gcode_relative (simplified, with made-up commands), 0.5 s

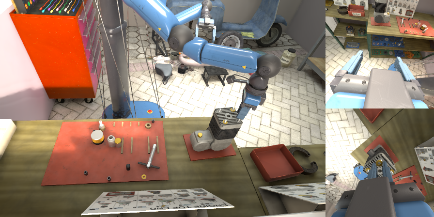R 714 -328 255, 0 0 -100, 10 -99 0, 18. L 408 190 258, 33 -77 -54, -92 -39 0, 94. Base. Camera 612 -946 803, -24 65 -72, 90 43 8

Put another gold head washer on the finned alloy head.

T1 G91 G1 X1.5 Y3.2 Z-5.0 A0.0 B0.0 C0.0 S0.0
